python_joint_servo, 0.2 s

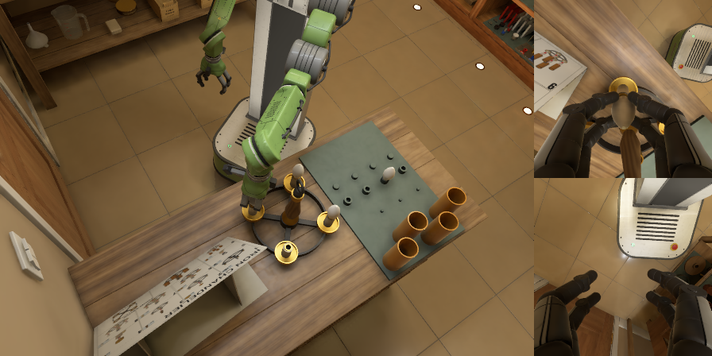R joints -9 -30 -11 105 159 75 73, 172 -185 702, 0 0 -100, -8 100 0, 70, tips 18 -43 147, 18 43 147, -18 43 147, -18 -43 147. L joints 5 47 4 48 138 123 143, 663 250 981, 0 -1 -100, -98 -19 0, 11, tips 19 13 146, 18 -13 146, -18 -12 146, -18 14 146. Torso joints 828. Base. Camera 1132 437 2029, -45 -16 -88, -46 88 8
right.servo_j([-0.149, -0.530, -0.188, 1.838, 2.767, 1.318, 1.271])
right.gripper.move(0.070)
right.move_thumb(0.018, -0.043, 0.147)
right.move_index(0.018, 0.043, 0.147)
right.move_middle(-0.018, 0.043, 0.147)
right.move_ring(-0.018, -0.043, 0.147)
left.servo_j([0.092, 0.827, 0.064, 0.834, 2.409, 2.140, 2.501])
left.gripper.move(0.011)
left.move_thumb(0.019, 0.013, 0.146)
left.move_index(0.018, -0.013, 0.146)
left.move_middle(-0.018, -0.012, 0.146)
left.move_ring(-0.018, 0.014, 0.146)
torso.move(0.828)
base.move(0.000, 0.000, 0.000)

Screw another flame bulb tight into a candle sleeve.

right.servo_j([-0.148, -0.530, -0.188, 1.839, 2.768, 1.317, 1.270])
left.servo_j([0.091, 0.806, 0.103, 0.817, 2.408, 2.135, 2.051])
left.gripper.move(0.000)
left.move_thumb(0.019, 0.007, 0.144)
left.move_index(0.018, -0.003, 0.142)
left.move_middle(-0.018, -0.001, 0.142)
left.move_ring(-0.018, 0.004, 0.142)
